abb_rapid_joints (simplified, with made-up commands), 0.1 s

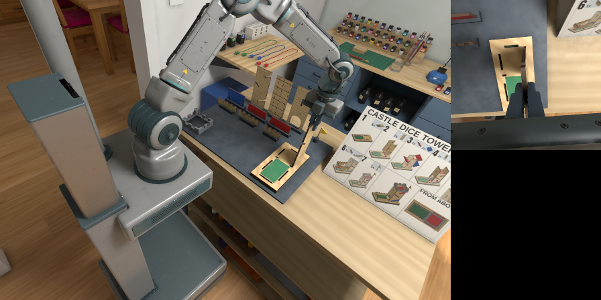R joints -4 37 -42 95 28 58 -53, 540 -228 216, 0 0 -100, 9 -100 0, 5. Torso joints 560. Base. Camera -187 -489 754, 52 48 -71, 73 -67 9
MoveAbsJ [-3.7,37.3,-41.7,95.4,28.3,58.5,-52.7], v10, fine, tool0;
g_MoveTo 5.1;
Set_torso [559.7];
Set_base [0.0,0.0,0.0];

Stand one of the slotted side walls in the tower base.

MoveAbsJ [-3.6,37.4,-41.6,95.6,28.4,58.2,-52.8], v20, fine, tool0;
g_MoveTo 18.1;
Set_base [0.1,0.0,0.0];
